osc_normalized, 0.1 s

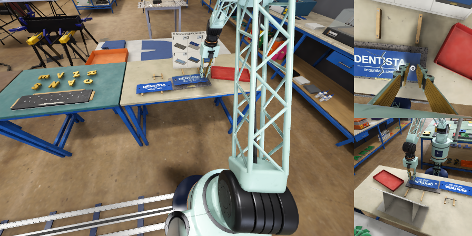R 908 -167 951, 0 0 -100, -1 -100 0, 27. Base. Camera 52 199 1565, 57 -9 -81, -15 -99 0

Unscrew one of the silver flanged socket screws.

[0.000, 0.000, 0.000, 0.000, 0.000, 0.239, 1.00, 0.000, 0.000, 0.000]
